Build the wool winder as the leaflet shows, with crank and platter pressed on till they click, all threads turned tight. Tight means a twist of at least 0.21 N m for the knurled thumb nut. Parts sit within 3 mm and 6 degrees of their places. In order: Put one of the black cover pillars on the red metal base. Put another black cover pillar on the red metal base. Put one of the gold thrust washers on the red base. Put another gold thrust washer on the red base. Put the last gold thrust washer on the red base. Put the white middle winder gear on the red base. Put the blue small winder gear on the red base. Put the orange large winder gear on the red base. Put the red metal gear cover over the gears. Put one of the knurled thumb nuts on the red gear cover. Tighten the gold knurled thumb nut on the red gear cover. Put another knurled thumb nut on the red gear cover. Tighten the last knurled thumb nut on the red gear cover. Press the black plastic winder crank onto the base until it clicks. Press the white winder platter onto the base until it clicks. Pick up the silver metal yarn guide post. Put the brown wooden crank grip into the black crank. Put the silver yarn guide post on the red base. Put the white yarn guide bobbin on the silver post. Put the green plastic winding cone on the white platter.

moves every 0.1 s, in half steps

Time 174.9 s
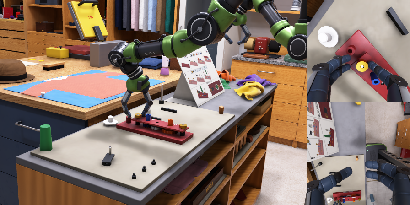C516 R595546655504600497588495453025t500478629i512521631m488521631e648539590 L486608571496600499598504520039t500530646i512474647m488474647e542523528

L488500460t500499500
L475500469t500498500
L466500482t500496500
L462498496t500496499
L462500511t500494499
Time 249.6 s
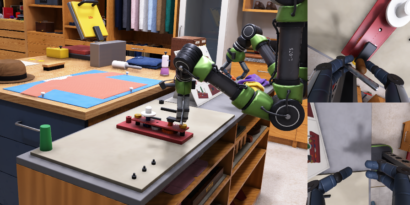C516 R600589663505600497588495453025t500478629i512521631m488521631e654582599 L527600547500600509498491600026t500522646i512481646m488477647e604581508

Li500501500m500501499
Lm500502499
L502494499
L502490499
L502482499i500500501m500502500
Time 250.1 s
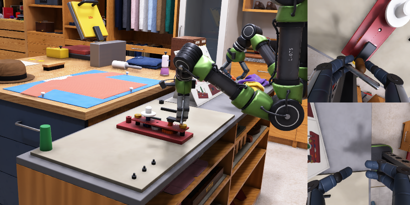C516 R600589663505600497588495453025t500478629i512521631m488521631e654582599 L527599547500600509498491600024t500521646i512481646m488479647e604581508

L503476501i500499501
L502468499
L502462499i500499500
L502458499503502501500t500501500
L502454499504502499500i500498500
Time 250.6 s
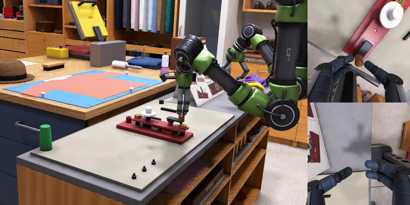C516 R600589663505600497588495453025t500478629i512521631m488521631e654582599 L527593547500600509498491600024t500521646i512481647m488479647e601582509

L499454498512502500500m500502499
L496454501519504497500
L489460505527504497500
L481464510533506495500
L472470519537506495500i500498500
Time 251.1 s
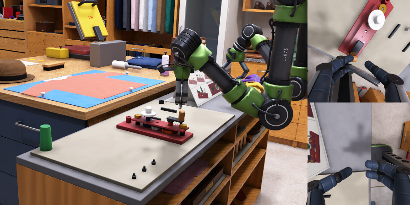C516 R600589663505600497588495453025t500478629i512521631m488521631e654582599 L524584549503597525501475597025t500522646i512480647m488480646e595582510

L462476525540508495500
L450482533540508495500m500501500
L442486539540508495500
L433490544541506497500
L428492550541506497500
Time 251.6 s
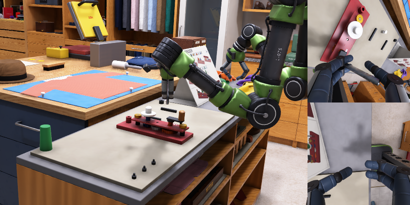C516 R600589663505600497588495453025t500478629i512521631m488521631e654582599 L513581557508585551504448585026t500522646i512479647m488480647e586582510

L424496552541506497500
L421500555540506495500
L421504555538506496500i500501500
L421508555537506497500
L423512553534506497500
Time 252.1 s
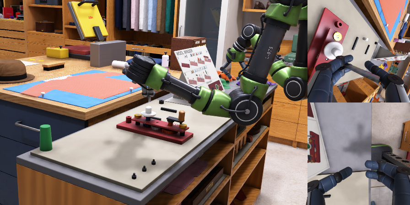C516 R600589663505600498588495453025t500478629i512521631m488521631e654582599 L497581569514568572506427568025t500522646i512479647m488480647e572580511

L428518550529504497500
L434524546525502498500
L441530541521502498500
L449534536514502500500
L458536530510500501500
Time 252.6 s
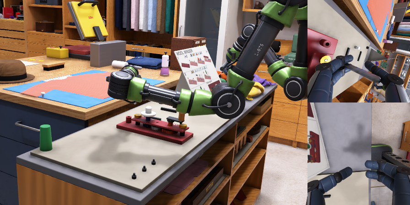C516 R600589663505600498588495453025t500478629i512521631m488521631e654582599 L483587578517555582506417555025t500522646i512479647m488480646e559576514

L468540524i500501500
L479542519
L486532512m500501500
L494520506500500500500m500499500
Lm500499500
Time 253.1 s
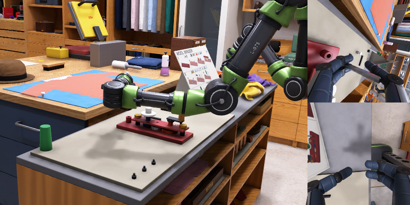C516 R600589663505600498588495453025t500478629i512521631m488521631e654582599 L479594582517554583506416554025t500522646i512479647m488480647e554573515

hold
hold
L502508496504500502500
L503518493508500504500m500501500
L503524493509500503500
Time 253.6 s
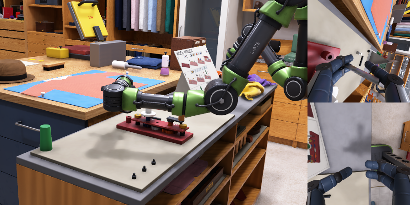C516 R600589663505600497588495453025t500478629i512521631m488521631e654582599 L479596581516552584507415551025t500522646i512479647m488479647e554573515

L504526495
L503522498
L502518499i500501499
L502512499
L502510499
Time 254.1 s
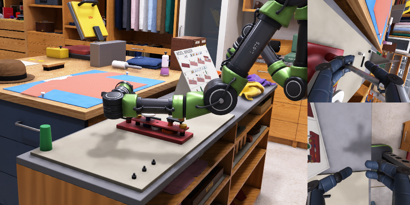C516 R600589663505600498588495453025t500478629i512521631m488521631e654582599 L479600581516550585508413550025t500522646i512480646m488480647e554573515

L502508499
L503508501
L503508501i500500501
L503508501i500499501m500499500
hold
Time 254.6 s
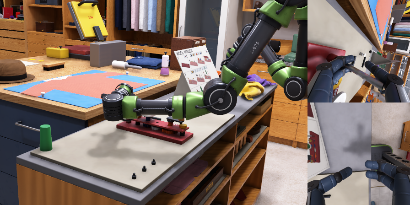C516 R600589663505600498588495453025t500478629i512521631m488521631e654582599 L479602581516550585508414550024t500522646i512481646m488481646e553573515

Li500498501
hold
Lm500498501
Lt500499500
Li500498501
R496500498500496500500 Li500498500m500498500
R487500494500492500500 L503498501i500498500
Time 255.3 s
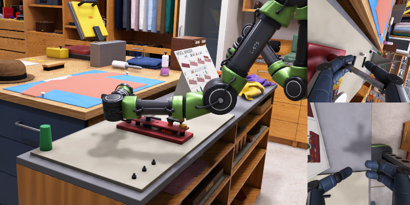C516 R600589663505600498588495454025t500478629i512521631m488521631e654582599 L479602581516550585508414550025t500521646i512480647m488480647e553573515

R468498488501482502500 L503496501
R445498481499472503500 L502494499i500498500
R416500471499464503500 L502492499497500499500
R389502463499458503500 L500494500493500500500
R365504452499454503500 L501496502488500500500m500501500
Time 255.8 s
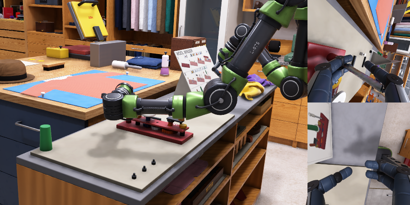C516 R587589659504600499596495472025t500478629i512521631m488521631e650582604 L479601581516552584507414551026t500521646i512478647m488478647e553573515

R347506443501452504500 L499496503487500499500
R331508437499452506500 L501498502487500499500i500501500
R319512430499454506500 L500498500490500499500m500502500
R315516426499458506500 L502498499493500500500
R314518421499460506500 Li500502500
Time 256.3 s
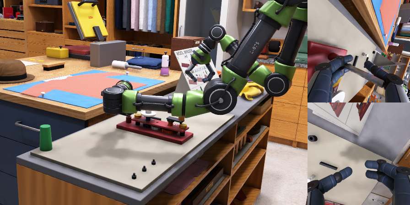C516 R552591647503600500600497504025t500478629i512521631m488521631e633580614 L479602581517558580507419558025t500521646i512478647m488479647e554573515

R315522419499464506500 Lm500502499
R319524418499468506500
R326526418501472504500
R337526420501476504500
R349526424501478504500 Lt500501500i500501499
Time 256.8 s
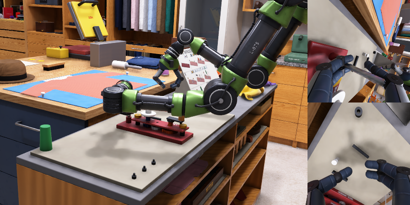C516 R515597630502600500596498527025t500478629i512521631m488521631e609573615 L479602581517559579507419558024t500521646i512479647m488480646e554573515

R362526428498482504500
R376526431498486504500
R388526435 Lm500500501
R405526443501494504500
R422522451 Li500501500
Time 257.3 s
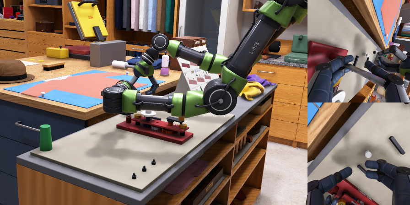C516 R489602616501600500593499536025t500478629i512521631m488521631e590561612 L479602581517559579507419558025t500522646i512480646m488480647e554573515

R445516464
R471508481 Lm500500499
hold
hold
hold
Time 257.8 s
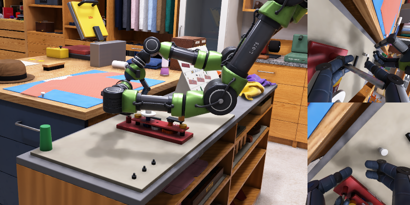C516 R482605611500600500593500537025t500478629i512521631m488521631e584557611 L479602581517559579507419558025t500522646i512480646m488480646e554573515

hold
hold
hold
Li500500501
L504496502
hold
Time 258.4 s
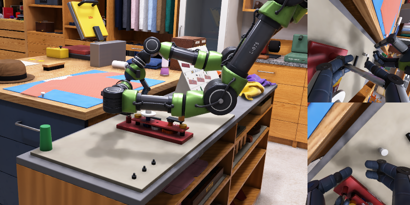C516 R482605611500600500593500537025t500478629i512521631m488521631e585557611 L479601581517559579507419558026t500522646i512479647m488480646e554573515

hold
R501498502
Li500501499
hold
Lm500500501
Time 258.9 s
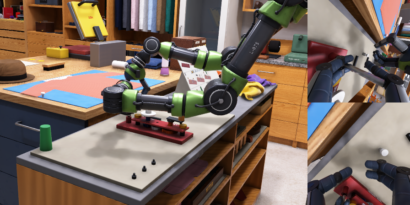C516 R482605611500600500593500537025t500478629i512521631m488521631e584557611 L479601581517559579507419558025t500522646i512480647m488480646e554573515

L501498502
L499498503
L498500504
hold
hold
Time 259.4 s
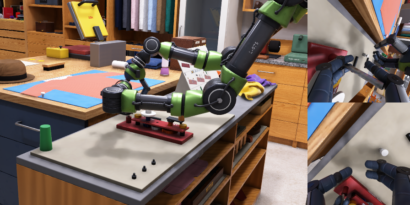C516 R482605611500600500593500537025t500478629i512521631m488521631e584557611 L478602582517559579507419558026t500522646i512480647m488479647e553573516

Lm500501499
hold
L503498501
hold
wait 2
L504500499
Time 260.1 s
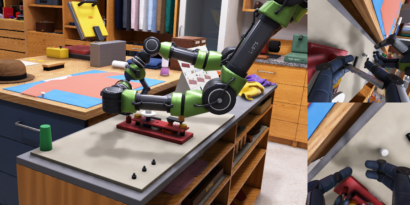C516 R482605611500600500593500537025t500478629i512521631m488521631e584557611 L478602582517559579507419558025t500522646i512480647m488480647e553573516

hold
hold
L504500499
L504502499
hold
L503502501
